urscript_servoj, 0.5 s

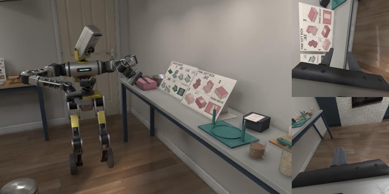R joints 91 41 -104 115 18 -52 86, 558 -71 108, 85 32 -42, 36 -93 0, 0. L joints 109 31 -109 65 60 -103 18, 596 378 210, 19 75 -64, -6 -64 -77, 44. Torso joints 324. Base. Camera 2090 -97 632, -91 29 -31, 31 95 -1
servoj([1.5966, 0.7170, -1.8165, 2.0071, 0.3086, -0.9053, 1.5032]) # right
rq_move(255) # right
servoj([1.9074, 0.5385, -1.8966, 1.1403, 1.0413, -1.7967, 0.3100]) # left
rq_move(154) # left
set_torso([0.324])
set_base([0.000, 0.000, 0.0000])

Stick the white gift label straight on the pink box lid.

servoj([1.5966, 0.7151, -1.8167, 2.0050, 0.3093, -0.9050, 1.5028]) # right
servoj([1.9059, 0.5376, -1.8969, 1.1370, 1.0412, -1.7952, 0.3086]) # left
set_base([0.112, 0.003, 0.0577])
